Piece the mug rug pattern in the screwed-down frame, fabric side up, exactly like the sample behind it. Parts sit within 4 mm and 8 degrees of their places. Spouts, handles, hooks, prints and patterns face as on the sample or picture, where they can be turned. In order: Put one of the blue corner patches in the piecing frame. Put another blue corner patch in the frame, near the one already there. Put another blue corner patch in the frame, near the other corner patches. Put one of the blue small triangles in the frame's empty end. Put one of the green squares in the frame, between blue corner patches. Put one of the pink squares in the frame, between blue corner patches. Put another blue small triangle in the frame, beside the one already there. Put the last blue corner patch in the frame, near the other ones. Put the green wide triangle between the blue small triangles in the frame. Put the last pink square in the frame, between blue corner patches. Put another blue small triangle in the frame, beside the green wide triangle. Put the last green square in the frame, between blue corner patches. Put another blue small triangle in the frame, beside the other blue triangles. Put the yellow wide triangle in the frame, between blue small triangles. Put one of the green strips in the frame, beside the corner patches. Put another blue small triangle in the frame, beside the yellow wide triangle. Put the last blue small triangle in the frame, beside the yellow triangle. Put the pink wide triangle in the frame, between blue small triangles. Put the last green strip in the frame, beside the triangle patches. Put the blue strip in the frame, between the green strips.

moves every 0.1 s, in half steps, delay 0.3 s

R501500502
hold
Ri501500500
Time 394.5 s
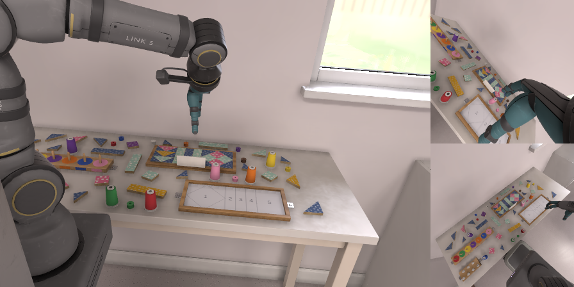C528 R488571406500600500494500600081t513490603i520589604m505590605e421517351

Rm501500500
Ri502500500m502500500
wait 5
R501504502
R501518502e500518500
R501536502e500536500
R501554502e500552500
R501562502e500554500
R501560502e500552500
R501554502e500550500
R500548500e500550500
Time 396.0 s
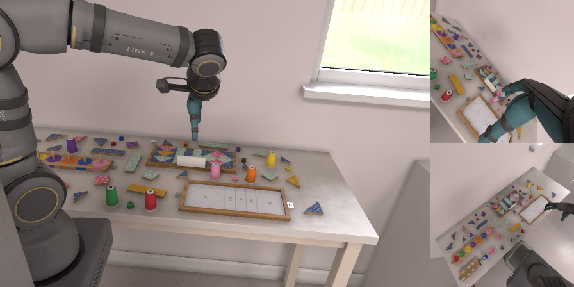C528 R488575406500600500494500600081t513490603i520589604m505590605e421522351

R500544500e498550499
R498534501e498548499
hold
hold
R501500504
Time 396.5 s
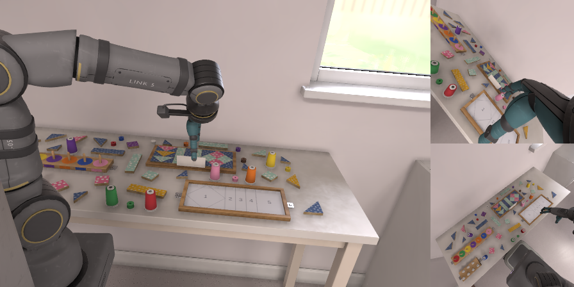C528 R488589406500600500494500600081t513490603i520589604m505590605e421533351

hold
R501502502
hold
B501501499
B506508496
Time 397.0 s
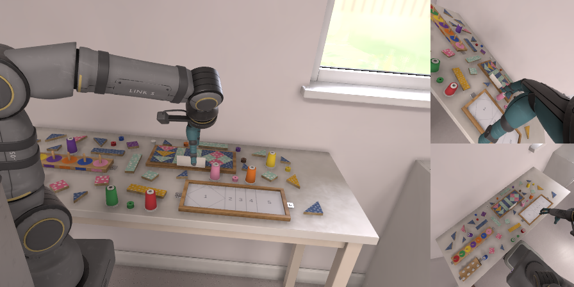C528 R488591406500600500494500600081t513490603i520589604m505590605e421537351

B515520491
B525534486
B532544482
B537549479
B538551478
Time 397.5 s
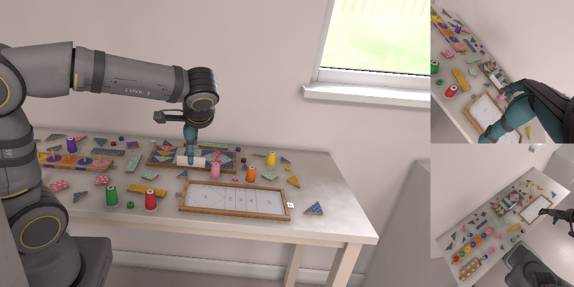C528 R485591408500600500496500600081t513490603i520589604m505590605e418537353

B536548478
B531542481
B524531486
B514519492
hold
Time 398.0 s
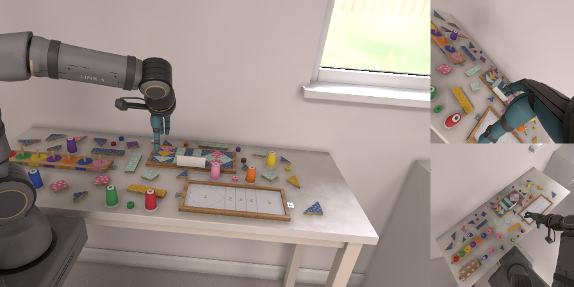C528 R466591419500600500502500600081t513490603i520589604m505590605e395537369

hold
hold
hold
hold
R500500506
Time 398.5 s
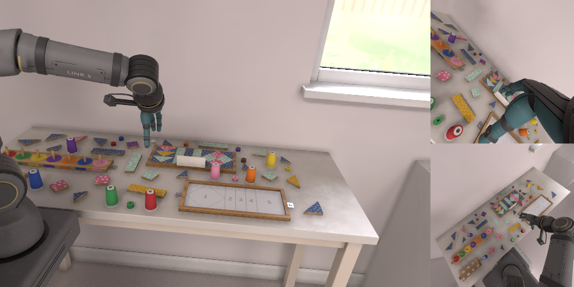C528 R459591424500600500505500600081t513490603i520589604m505590605e386537376

R498502528498496499500
R493506573491486497500
R478512634486474494500
R447522698483462493500
R399530752486452489500
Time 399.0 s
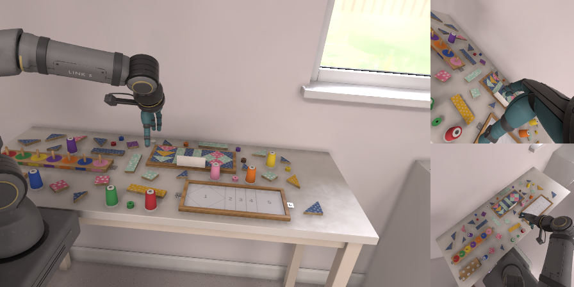C528 R459591426500600499504501600081t513490603i520589604m505590605e387537376

R332540787490442488500
R259550796498436492500
R190556773504434499500
R142558725508438506500
R125552661512444513500
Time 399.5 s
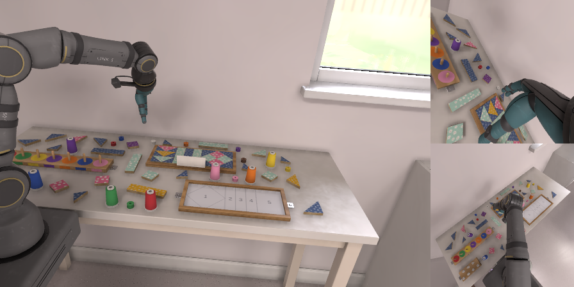C528 R444596467508599490476512596081t513490603i520589604m505590605e395539392

R147544598512452517500
R205534547510462520500
R286522517505474517500
R378512503503486511500
R448504501
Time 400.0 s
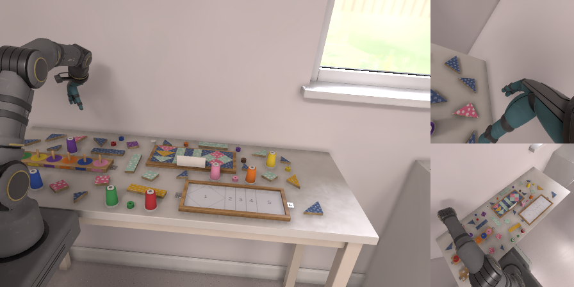C528 R364609514506600498434506574081t513490603i520589604m505590605e387550419

R489500499
hold
hold
R502498501
R502516501
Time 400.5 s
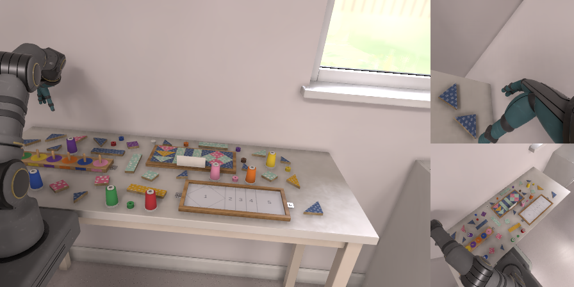C528 R342611515500600500427500568081t513490603i520589604m505590605e380555424

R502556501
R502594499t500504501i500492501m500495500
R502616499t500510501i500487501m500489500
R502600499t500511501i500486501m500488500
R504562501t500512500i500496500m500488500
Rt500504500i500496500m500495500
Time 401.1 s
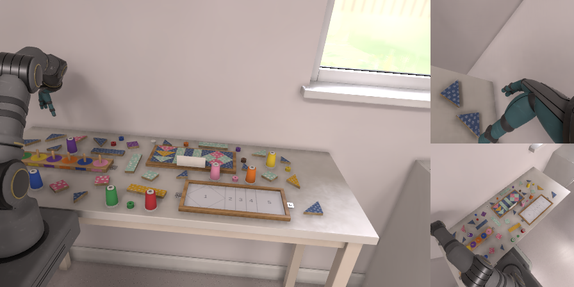C528 R342616515500600500427500568081t513490603i520589604m505589605e381556425

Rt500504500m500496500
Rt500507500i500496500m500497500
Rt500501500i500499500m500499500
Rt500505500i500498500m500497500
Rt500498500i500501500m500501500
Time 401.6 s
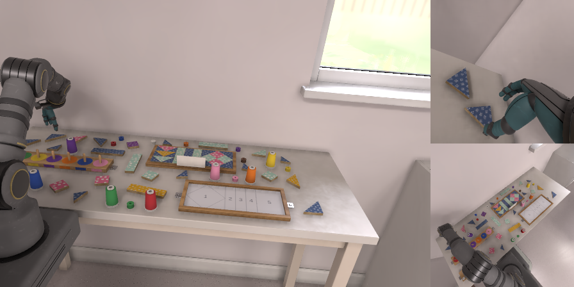C528 R342632515500600500427500568059t513503605i520575606m505575605e382559428

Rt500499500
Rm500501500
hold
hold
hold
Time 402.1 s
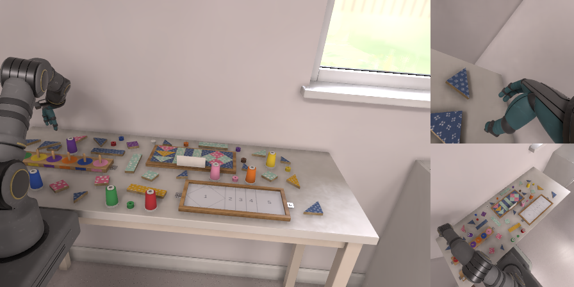C528 R342632515500600500427500568054t513507605i520573606m505573605e382559428

R502498499
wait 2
R503474497500506500500
R503450495500514500500t500496500i500503500m500503500
R503436491500526500500t500492500i500508500m500508500
R505444488500536500500
R504462486500542500500
R506482486500544500500
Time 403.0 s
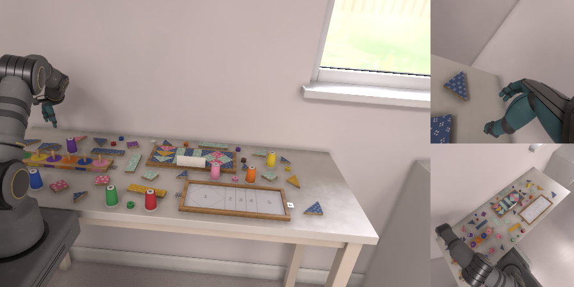C528 R343627515500600500430500572058t513504605i520575606m505575605e381557426

R506494486500546500500
R506500486500546500500
R504498486500546500500
R504500486500546500500
R506500486500546500500
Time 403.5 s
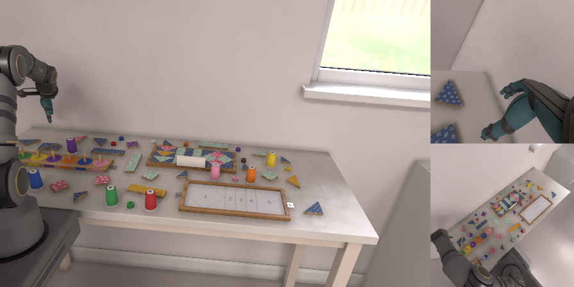C528 R344621512500600500457500590070t513498605i520581606m505581605e376550418

R506500486500546500500
R506498486500546500500
R506500484500546500500
R504500484500546500500
R506500486500546500500
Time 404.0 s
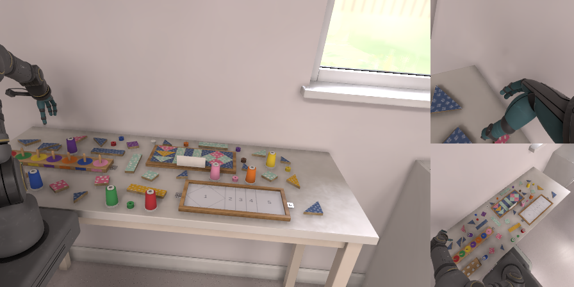C528 R345621509500600500491500600070t513498605i520581606m505581605e368548411

R506498486500546500500
R506500486500546500500
R504498486500546500500
R504500486500546500500
R504498486500546500500
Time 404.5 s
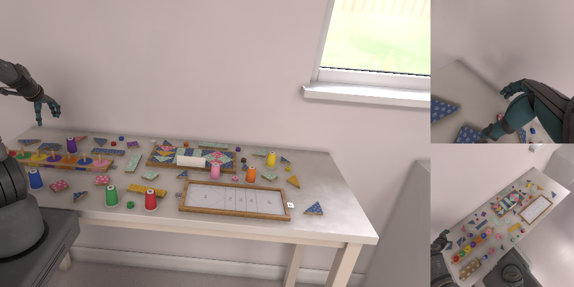C528 R345621505500600500525500597070t513498605i520581606m505581605e359549407

R506500486500546500500
R506500486500546500500
R506502486499546498500
R506500486499544498500
R506504486500544500500
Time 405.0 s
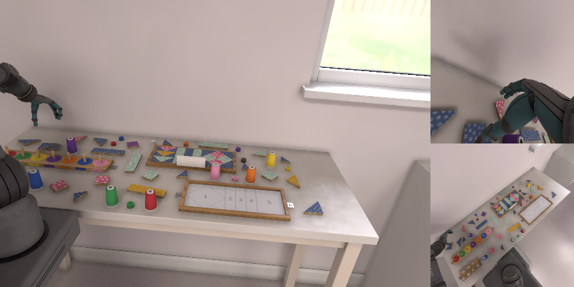C528 R346621502500600501555500584070t513498605i520581606m505581605e352552405

R506528486498544501500
R506554486498544501500
R505562490500536500500
R504548493500526500500
R503526495500514500500
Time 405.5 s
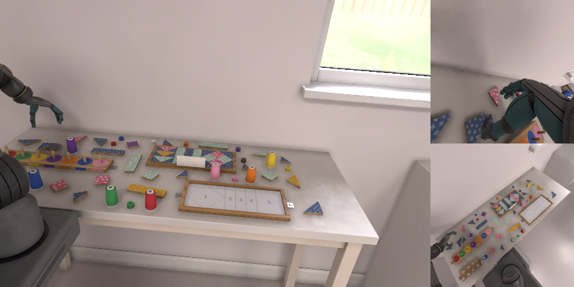C528 R347622499500600501580500560070t513498605i520581606m505581605e346557407

hold
hold
hold
R500516500
R498534501
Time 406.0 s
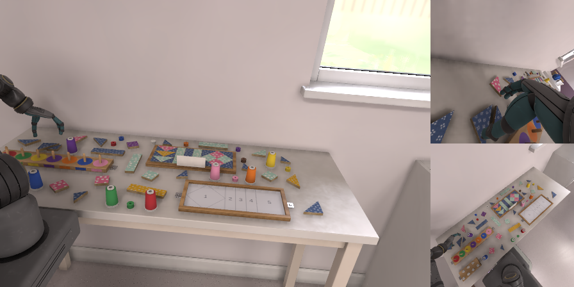C528 R348631497500600500590500544070t513498605i520581606m505581605e342563410

R498546501
R501540502
R502526501
R502512499501500502500
R500502500
hold
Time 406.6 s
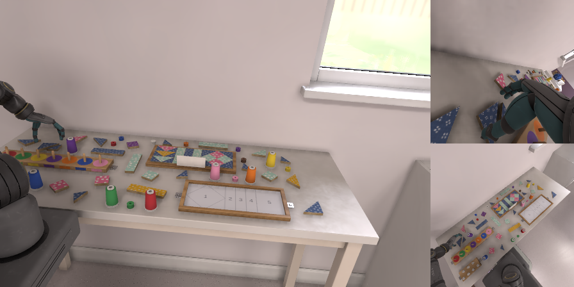C528 R347638497501600500590499544070t513498605i520581606m505581605e341565411

hold
hold
R502502499
R502504499
R502506499
R502506501
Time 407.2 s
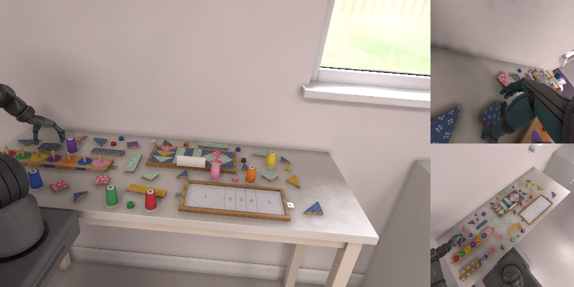C528 R347639497500600500590500544070t513498605i520581606m505581605e341566411

R502506501
R502506501
R500506500
R502506499
R502506499
